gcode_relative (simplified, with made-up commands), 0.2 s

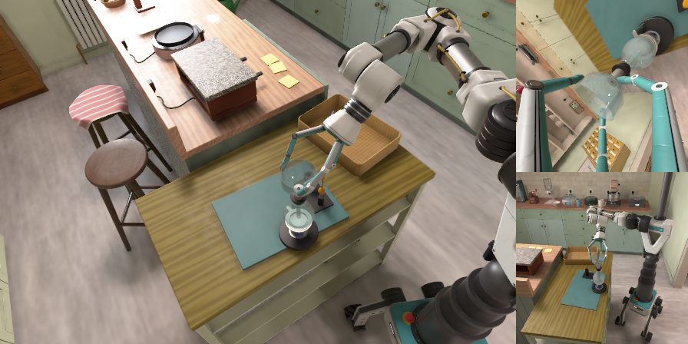R 475 -259 284, 68 29 -67, -63 71 -33, 79, tips 0 -46 198, 32 20 199, -45 28 199. Base. Camera 566 226 955, 0 -62 -78, -99 11 -9

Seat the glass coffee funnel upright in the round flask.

G91 G1 X-0.2 Y0.2 Z-6.0 A0.0 B0.0 C0.0 S63.9
